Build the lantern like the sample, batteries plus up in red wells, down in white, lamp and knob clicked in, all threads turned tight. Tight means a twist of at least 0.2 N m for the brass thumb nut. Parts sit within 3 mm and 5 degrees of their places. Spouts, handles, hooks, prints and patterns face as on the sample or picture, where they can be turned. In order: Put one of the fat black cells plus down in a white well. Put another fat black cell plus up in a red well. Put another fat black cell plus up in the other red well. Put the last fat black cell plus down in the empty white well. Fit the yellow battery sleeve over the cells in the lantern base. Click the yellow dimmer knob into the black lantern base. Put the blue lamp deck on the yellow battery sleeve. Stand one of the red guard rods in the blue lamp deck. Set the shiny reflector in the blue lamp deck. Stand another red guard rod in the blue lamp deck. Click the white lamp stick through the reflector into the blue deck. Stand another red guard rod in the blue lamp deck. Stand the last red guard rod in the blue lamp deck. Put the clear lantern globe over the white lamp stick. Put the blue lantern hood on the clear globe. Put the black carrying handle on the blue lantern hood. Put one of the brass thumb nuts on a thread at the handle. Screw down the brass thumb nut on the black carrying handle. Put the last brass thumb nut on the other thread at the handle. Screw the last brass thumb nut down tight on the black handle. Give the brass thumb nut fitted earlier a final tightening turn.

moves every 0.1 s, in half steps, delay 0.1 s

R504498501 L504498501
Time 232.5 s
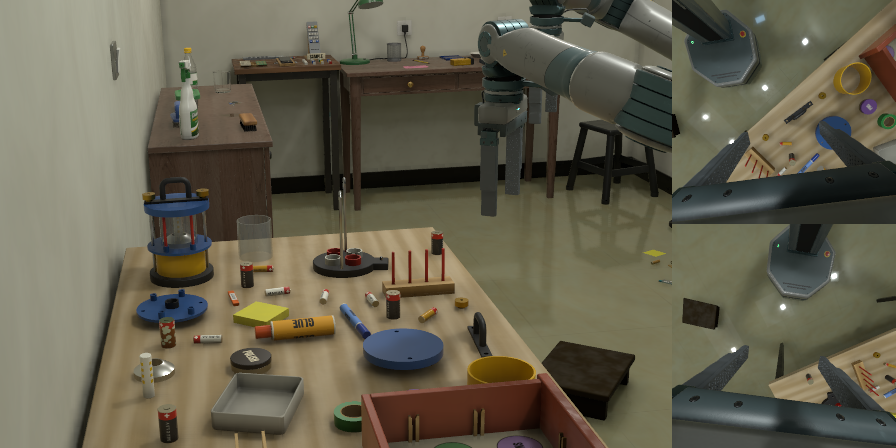C517 R608602760500600500457500410128e662549824 L566615639500600500457500410128e607562566

B502501500
B508503501
B517507502
B525511502
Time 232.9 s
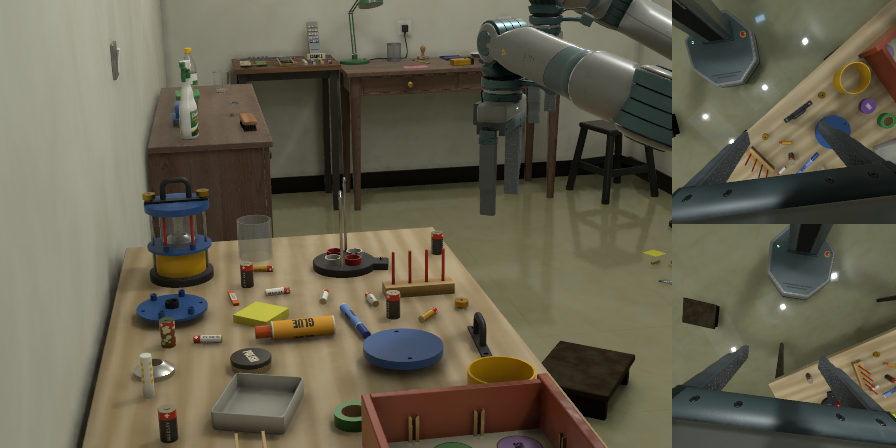C517 R607602760500600500457500410128e660549824 L565614639500600500457500410128e606562566

B533514503
L498500499 B540517503
B546520504
B550522504
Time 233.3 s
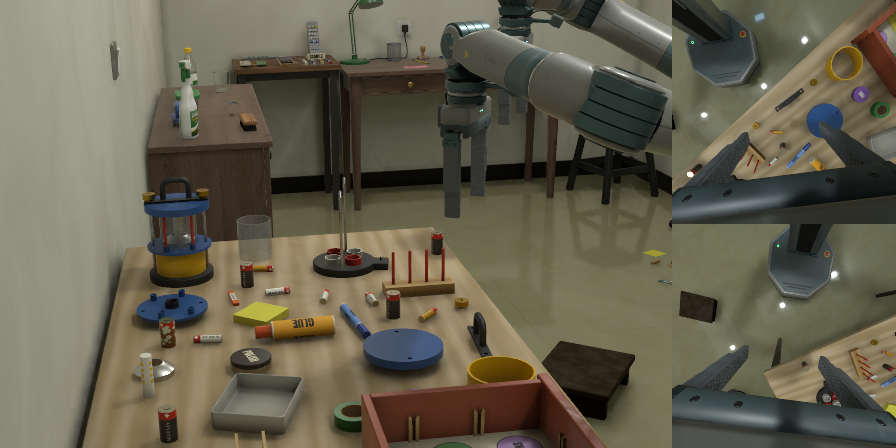C517 R589602760500600500458500409128e645549824 L548615638500600500458500409128e593562566

B554524505
B558525506
B560526506
B560526505
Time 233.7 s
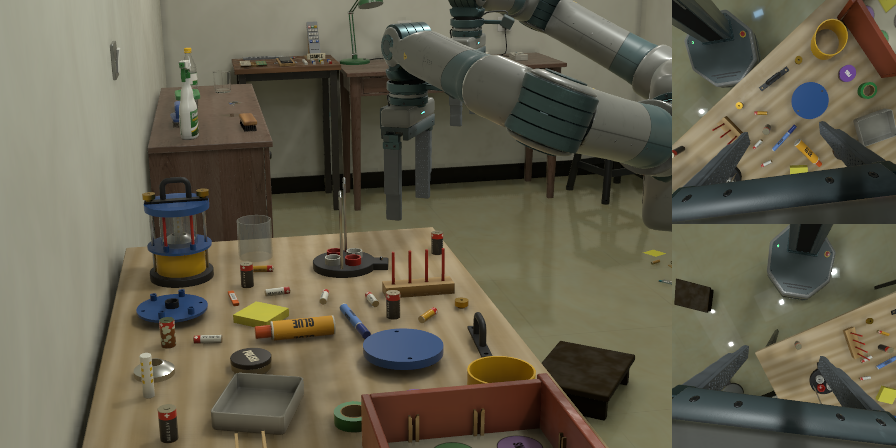C517 R563602758500600500459500409128e618549824 L524615636500600500459500409128e570562565

B559525505
B557524505
B554523505
B550522505
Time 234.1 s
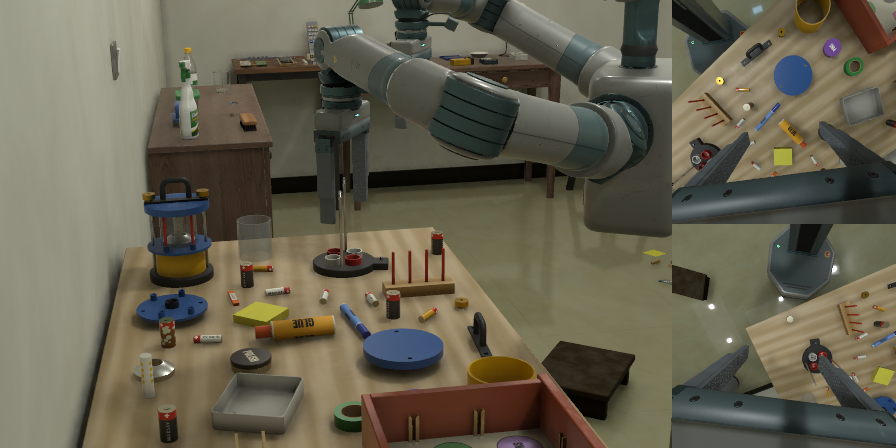C517 R535602757500600500461500408128e589548824 L497615635500600500461500408128e545562564

B544520504
B538517503
B531513503
B524510503
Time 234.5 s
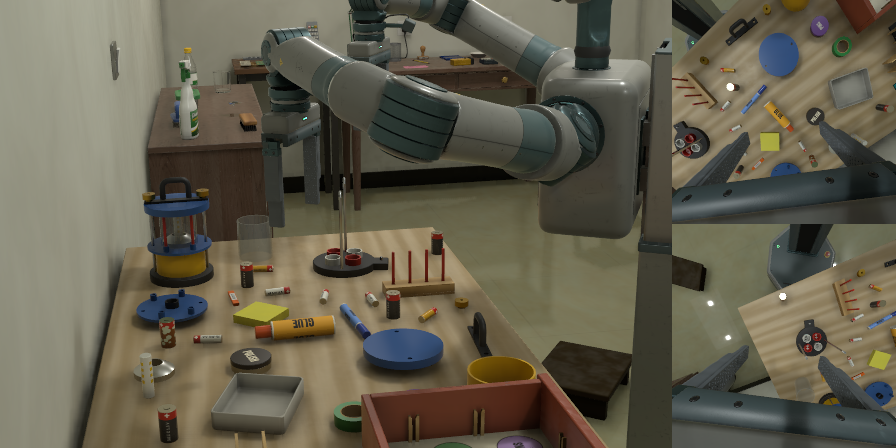C517 R514602755501600500462500408128e566548823 L478615632500600500462500408128e525562562

R506498502 B516507502
hold
hold
hold
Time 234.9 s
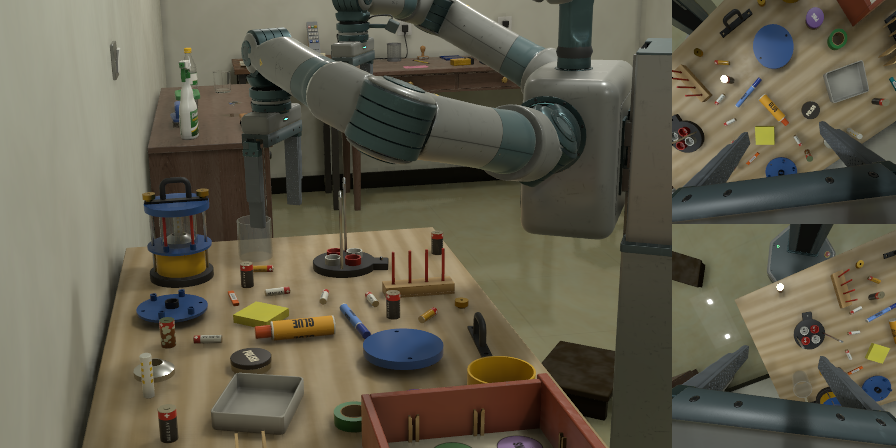C517 R507602755501600500462500407128e558548822 L472615632500600500462500407128e518562561

hold
hold
hold
hold
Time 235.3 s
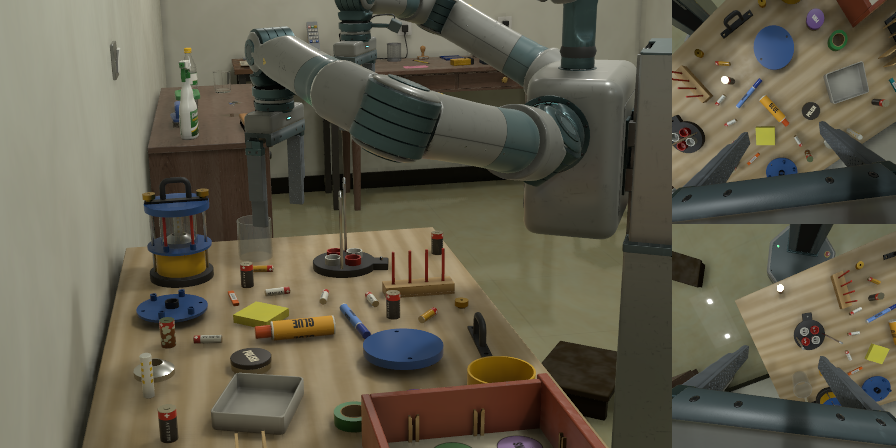C517 R508602755500600500462500407128e558549822 L473615632500600500462500407128e518562561

hold
hold
R494500504 L509500510500504500500
R481500510 L517504524500512500493
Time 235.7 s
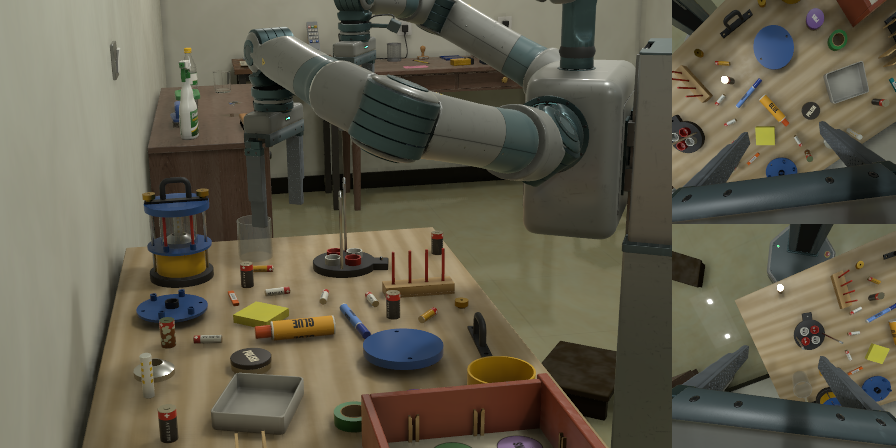C517 R508602755500600500462500407128e558548822 L473615632500600500462500407128e518562561

R457504518 L533510549500524500500
R434504526 L549514572500536500485
R414510536 L565520598500550500500e466464545
R403516540 L578524615500560500477e456454560
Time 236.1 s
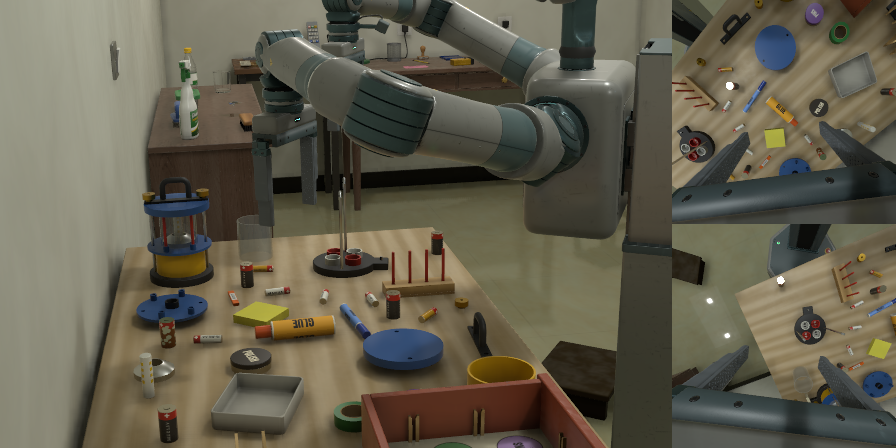C517 R500603757501600500462500407128e556550821 L478617640500600500450500414128e516560564

R410524539 L586528629500566500500e445448577
R428532530 L592528636500568500492e437446592
R456532520 L595530637503570499500e434448610
R479528509 L595530637503570499492e432452622
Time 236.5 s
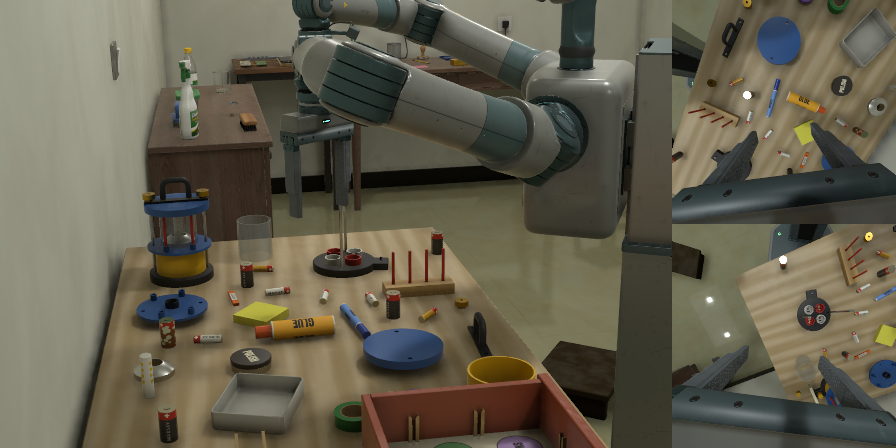C517 R486607763501600500462500407128e550554818 L491622660499600499422499437097e508552575

L595530637503572499500e433454637
L595532639503572499492e433458652
R502502501 L595532639503572499500e436464666
L594532641503570499491e443472677
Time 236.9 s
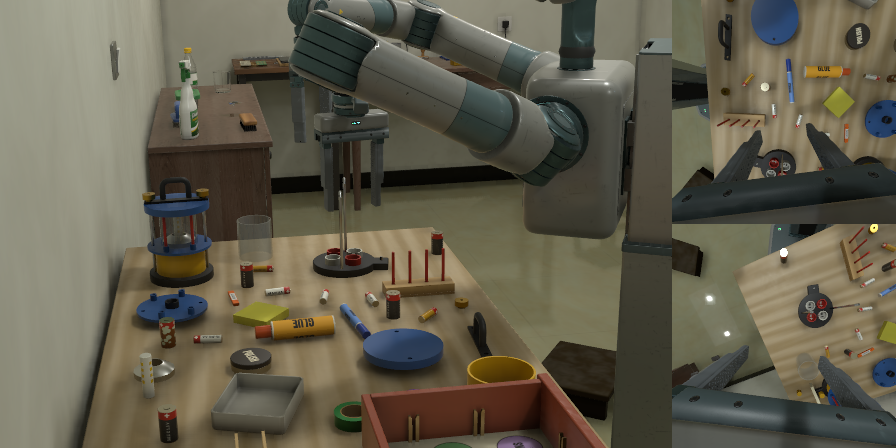C517 R485610764501600500462500407128e549556817 L506627681499600499404499472081e498543596

L595530639501570498500e450482686
L595530639501572498492e461492691
L595530639503572499500e473504695
L596532642503572499492e482508692
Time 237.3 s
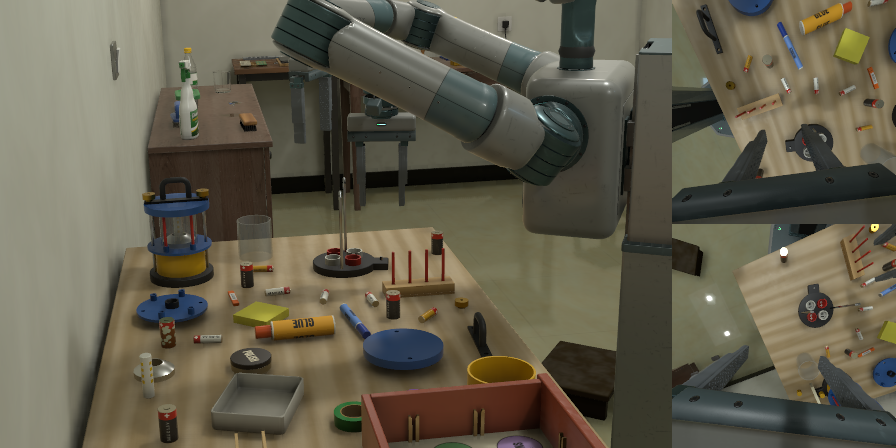C517 R484610764500600500462500407128e549556817 L520632703499600499401500511064e490539626

L594532641503570499500e495518693
L594532641503570499492e507526689
L595532639503570499500e516534682
L592536636503570499495e525542675
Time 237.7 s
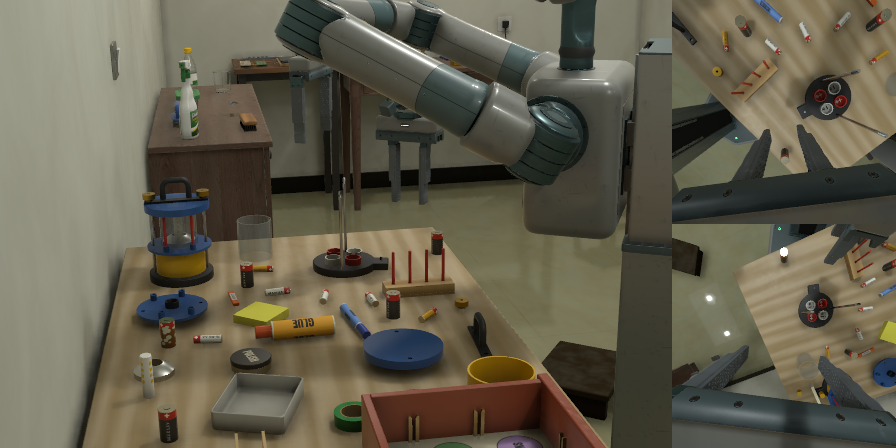C517 R484610764500600500462500407128e549556817 L535637725500600499412500548048e489540657

L582548621503562499500e526552656
L568562601503552499500e525560631
L548572572503536499500
L530574544503522499500
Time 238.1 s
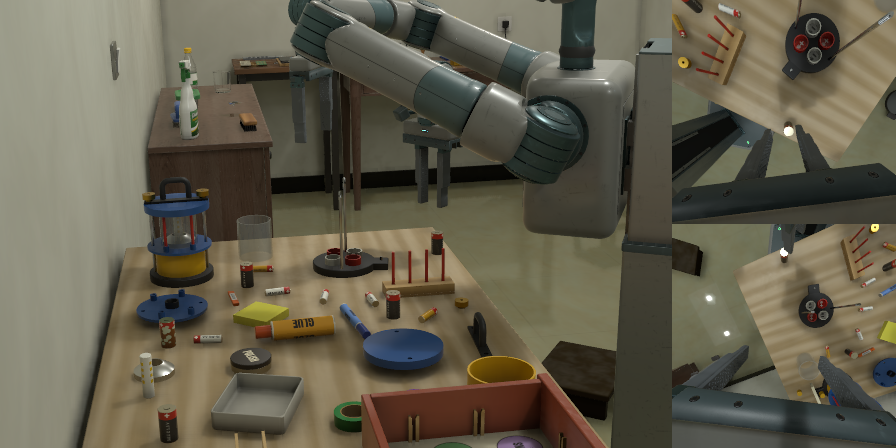C517 R485610764500600500462500407128e549556817 L548646744500600499433501574043e494547684

L516558521502512501500
L506540507
L502520501
hold
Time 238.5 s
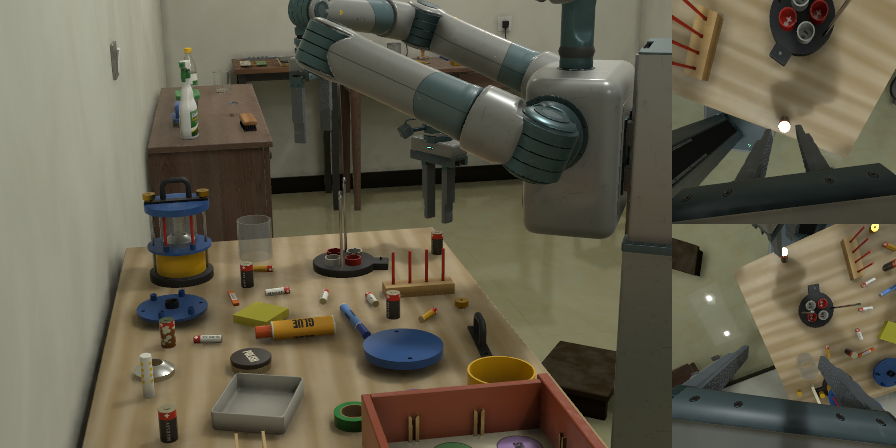C517 R485610764500600500462500407128e549556817 L551655748500600499439501579043e496554693

hold
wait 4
R504496495 L503498497
hold
hold
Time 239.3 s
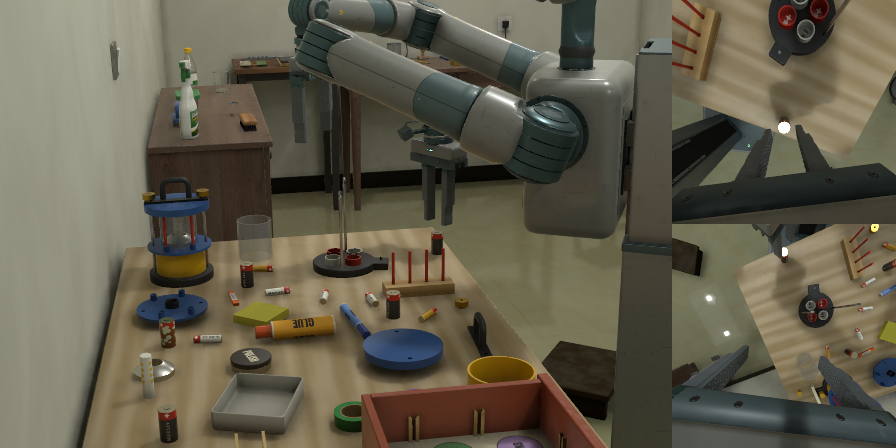C517 R485610764500600500462500407128e549556817 L551656748500600500439500579043e495555694

hold
L501498498
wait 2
L499512497
L497526497
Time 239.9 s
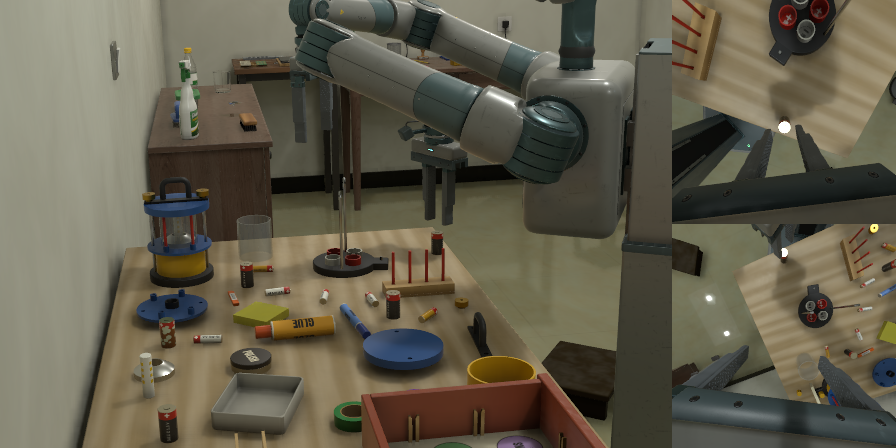C517 R485610764500600500462500407128e549556817 L551656748500600500439500579043e496555694

L497540497
L499546497
L499544497
L501538498
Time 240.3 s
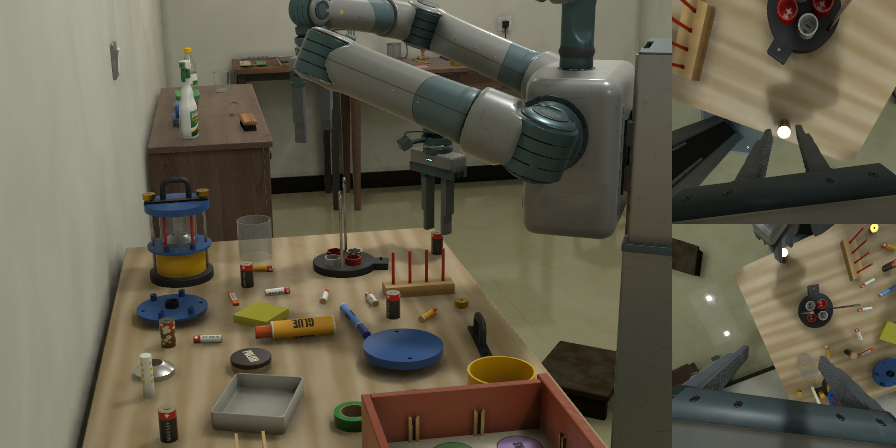C517 R485610764500600500462500407128e549556817 L550662748500600500439500579043e495559695

L501526498
hold
hold
L501500498502500501460
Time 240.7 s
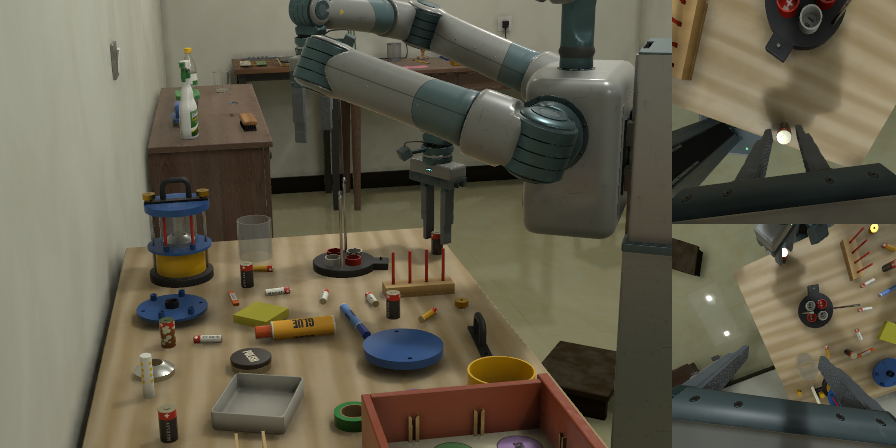C517 R485610764500600500462500407128e549556817 L550666748500600500439500579043e494562696

L501498498500500500460
L501498498500500500460
L501498498500500500490
L503498499500500500490e502496501
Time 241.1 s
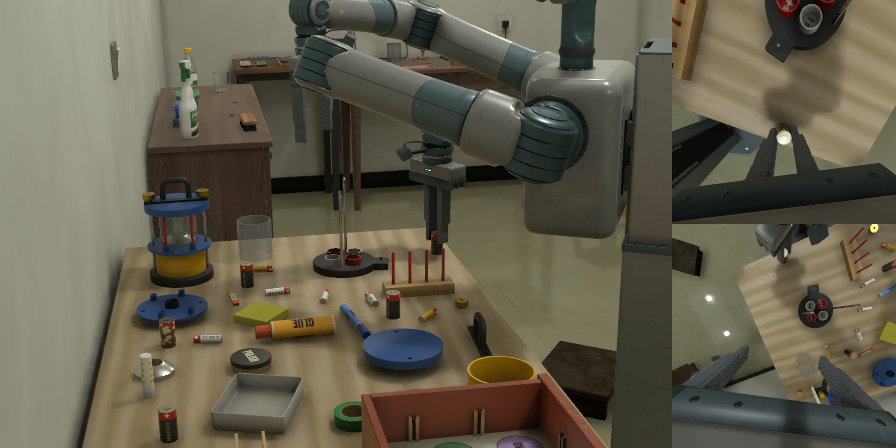C517 R485610764500600500462500407128e549556817 L550666748500600500439500579025e494563696

L503498499500500500490
hold
hold
hold
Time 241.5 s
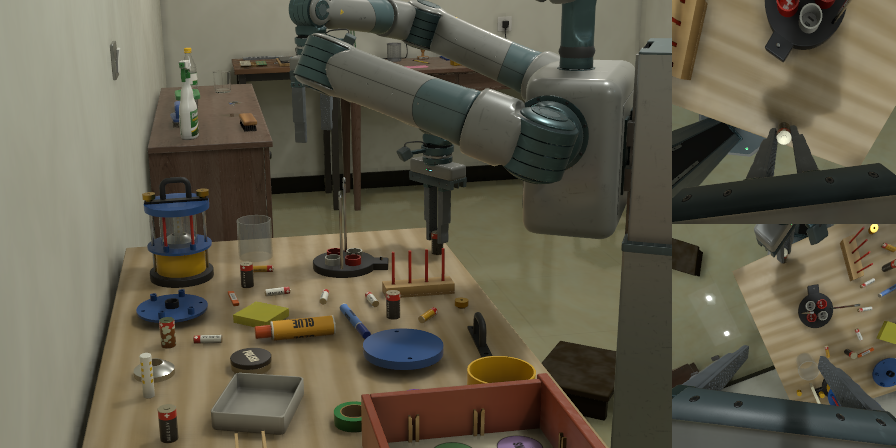C517 R485610764500600500462500407128e549556817 L550666748500600499439500579025e495562696

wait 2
R504492495495502502497 L501486498
R508486490487504506488 L501470498
R513472483472508511500 L501438498502500501500
R518460475458514514488 L499408497503498499500
R525444469443518519500e564532580 L493376495508494497500
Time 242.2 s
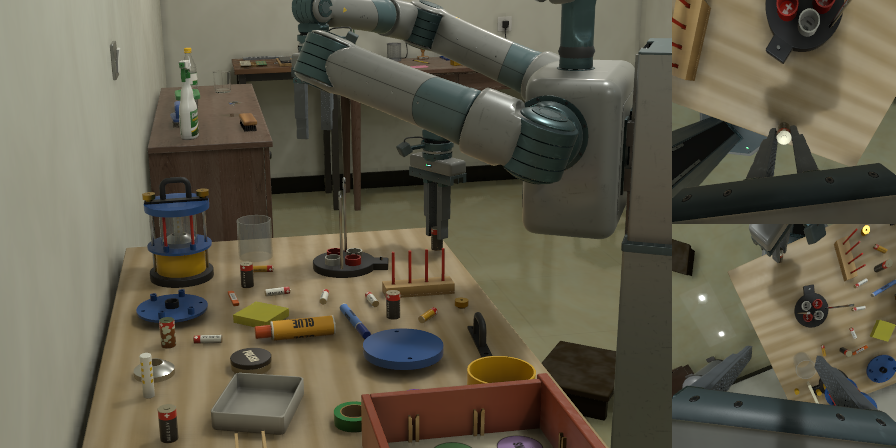C517 R485608763498600494460494408116e551557820 L550663748500600500439500579025e495559695

R529434462432520521488e576546591 L485356494513490494500
R533424459424522520500e584560594 L471348491526482488500
R534418457418522518487e587574591 L457352488537474482500
R535414458416520517500 L443362482549466474500
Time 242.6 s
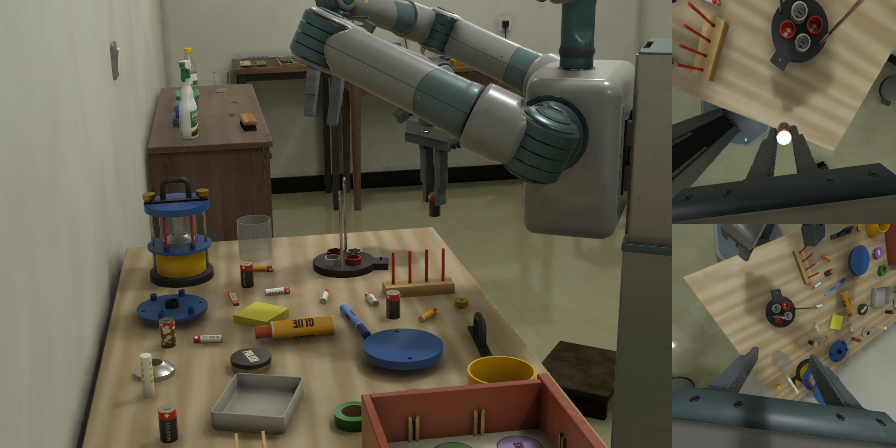C517 R490599758484591462454459421092e563563834 L548642748502600507435497576025e493548683

R535412460415518515488 L431372480554462465500e446520276
R536410462414516512500 L425380478558460460500
R537408465413514510488 L423384477558460456500
R538408467413512510500 L423384477556462453500
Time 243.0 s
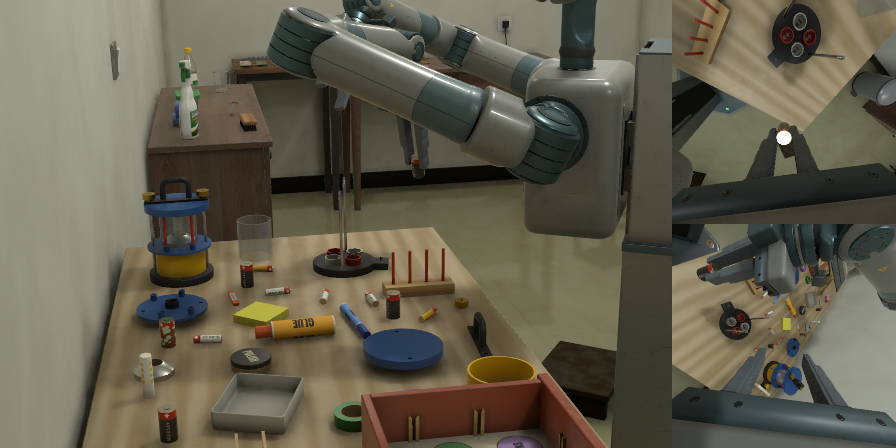C517 R495585751471563428453425453067e577576846 L538620745515592536420490559025e485548649

R537410471415510508491 L423384477556464449500
R535418477422506507500 L421382476555466446500e507606329
R531428482433504507500 L419380476554470442500e517604350
R522446487449502504500 L420378474553472439500e521608373
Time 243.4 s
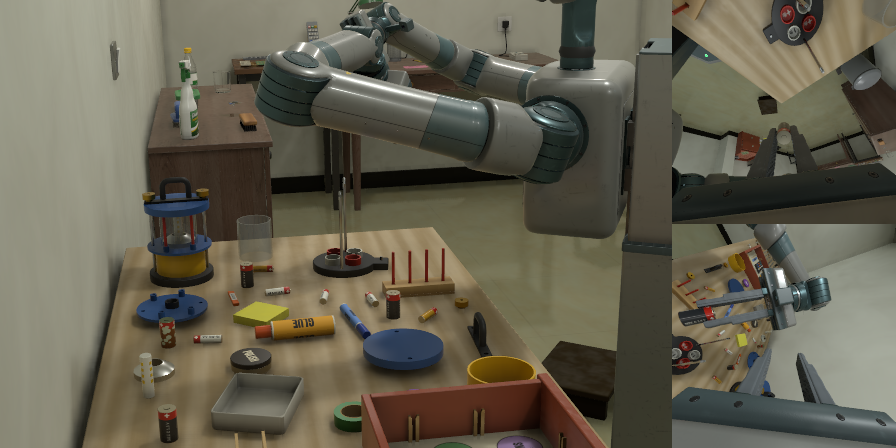C517 R501571747463524410455411495046e587592852 L525602742528570566408499539025e482562617

R516462491464500504500 L419378471551476438500e520614396
L419378471550480436500e519612424
R506490496491500501497 L420382469550486438500e516612442
R503496497497500501497 L427392472546490442500
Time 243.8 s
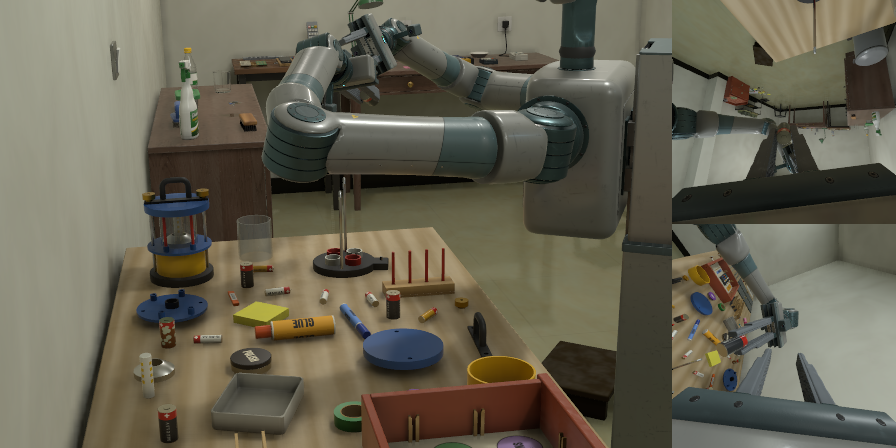C517 R503564745462502408457411516046e590601853 L512582738535538586407522529025e486579598

L439406475538494450500
L456432481529496462500e501584503
L472454489521498474500e498564512
L487474495e496546509
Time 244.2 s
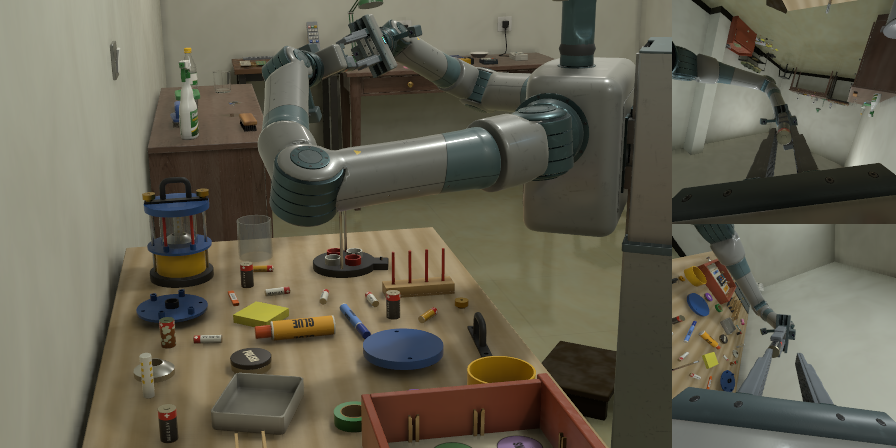C517 R503564745462500408458411517043e590602853 L501567734538507592415542532025e487593593

Re498500499 Le496522509
hold
hold
hold
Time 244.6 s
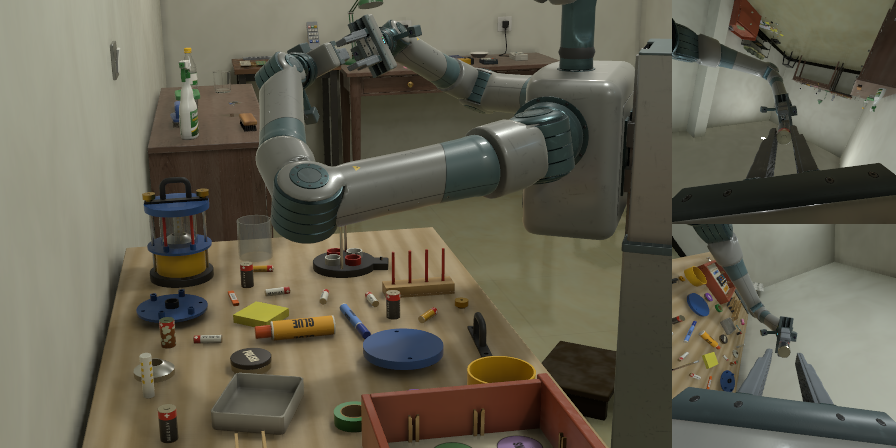C517 R503564745462500408458411517043e590602853 L499564733538500593418546533025e487599594

L503500499
hold
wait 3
L506498502
hold
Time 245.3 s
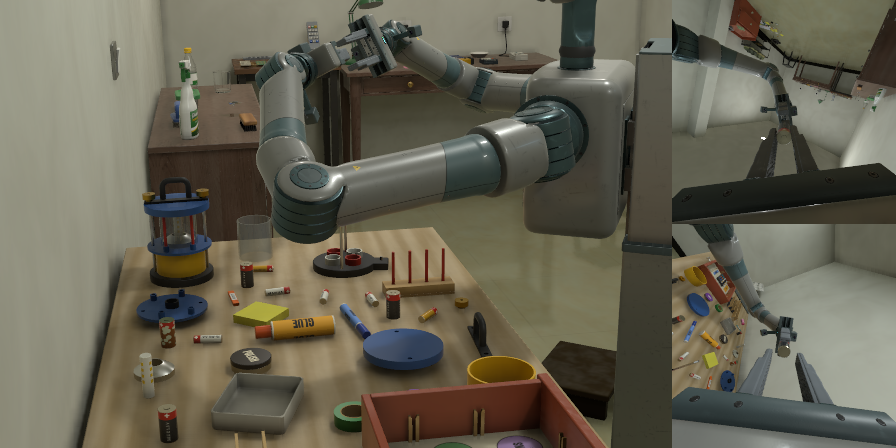C517 R503564745462500408458411517043e590602853 L499564733538500593418546533025e487599594

hold
hold
hold
R502496488
R502496479
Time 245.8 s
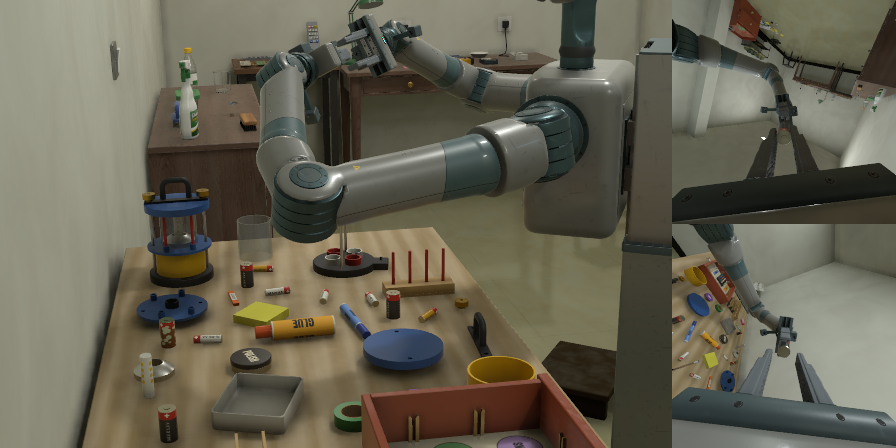C517 R503564745462500408458411517043e590602853 L500564733538500593418546533025e487599594

R499496470
R495496468
R492496469
R491498473
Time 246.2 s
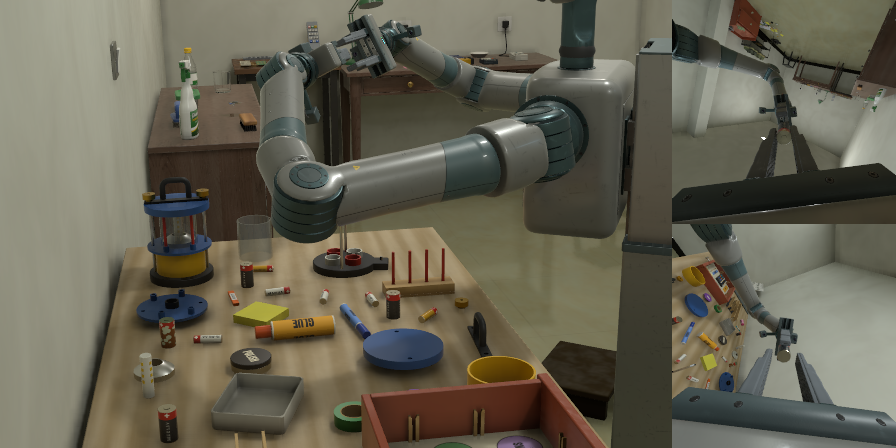C517 R503564740462500408458411517043e588600852 L500564733538500593418546533025e487599594

R495498481
hold
hold
R503498499500500500460
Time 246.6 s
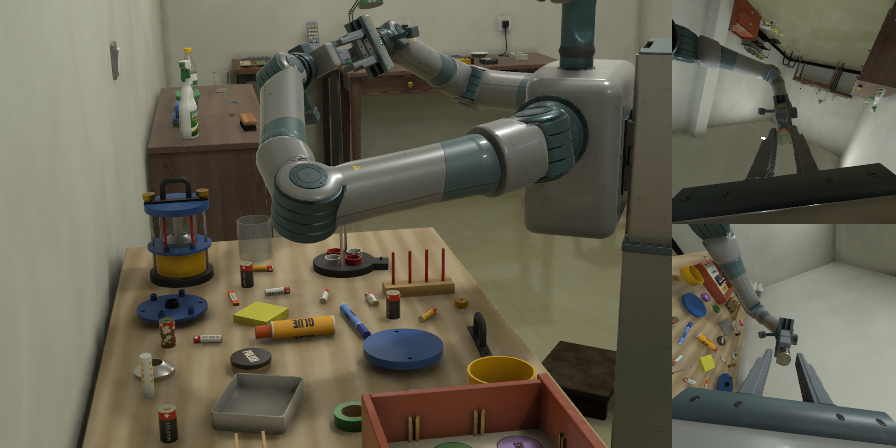C517 R501564738462500408458411517043e585599851 L499564733538500593418546533025e487599594

R503498499500500500460
R503498499500500500462
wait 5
R504498501
hold
hold
L503498499500500500517
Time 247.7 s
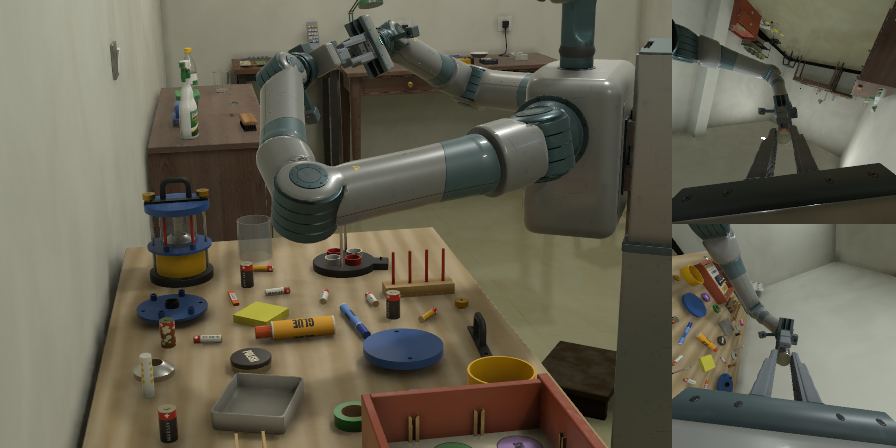C517 R501564738462500408458411517025e585599851 L500564733538500593418546533025e487599595

hold
hold
hold
L500498494
L496498483
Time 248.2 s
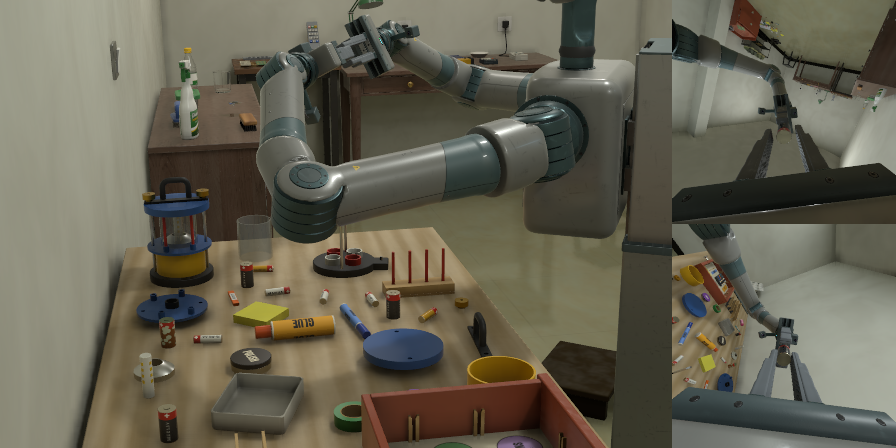C517 R502564738462500408458411517025e585599851 L500564733538500593418546533042e487599594

L492498471e507522492
L487498461e511528483
L486498454
L484498451
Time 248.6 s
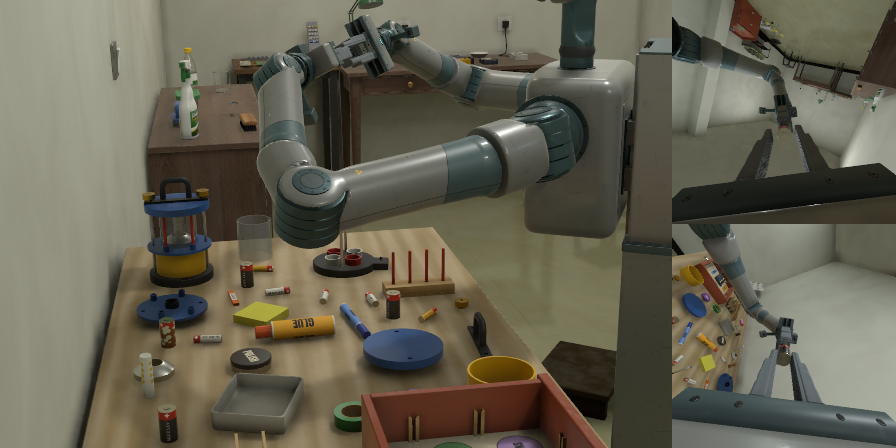C517 R502564738462500408458411517025e585599851 L498564730538500593418546533042e488601593

R503500499503500499500e499494502 L486498454499500502500e515522482
R503506497508500497500e500482500 L488504459497500503500e512522485
R504520495517500494500 L484512451493500508500
R503536493530500488500 L479524432486502514500
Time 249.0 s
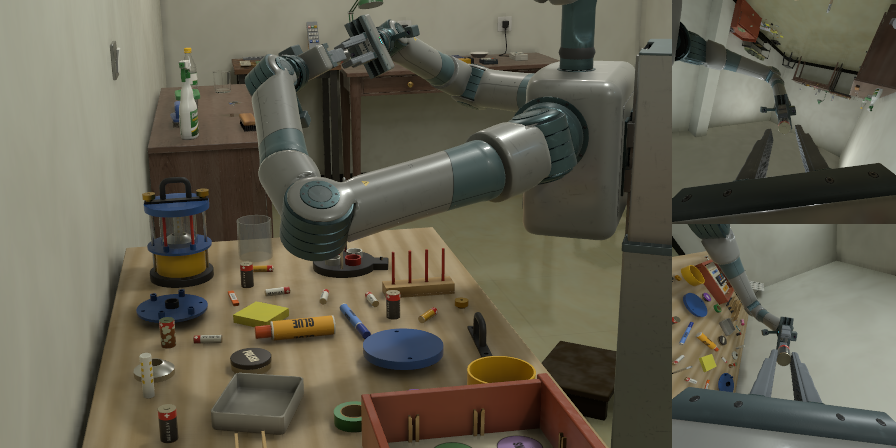C517 R502564738462502408457411516025e585598851 L495564722538501593417545533042e491604588

R502552488545500483500 L470534405480502520500
R503566486558500477500e481388488 L463544379475502527500
R505576487568500474500e469374475 L457550360471502530500
R506582490573500472500e459370463 L455554350469504531500
